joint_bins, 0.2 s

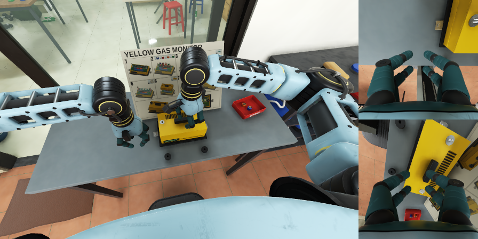R joints 78 39 -77 119 83 -98 56, 394 -97 135, 2 1 -100, 93 37 3, 30, tips 18 -23 130, 19 23 131, -19 23 131, -19 -23 131. L joints 92 41 -96 125 -92 85 -6, 359 98 106, 0 0 -100, 0 -100 0, 20, tips 19 18 131, 19 -18 131, -19 -18 131, -19 18 131. Torso joints 683. Base. Head -11 56. Camera 124 -12 551, 55 -11 -83, -19 -98 0

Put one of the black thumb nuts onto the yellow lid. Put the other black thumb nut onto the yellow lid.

124 147 128 152 129 130 62 69 128 128 128 128 128 128 128 128 128 128 128 128 122 101 126 124 121 125 152 46 128 128 128 128 128 128 128 128 128 128 128 128 128 128 128 128 128 128
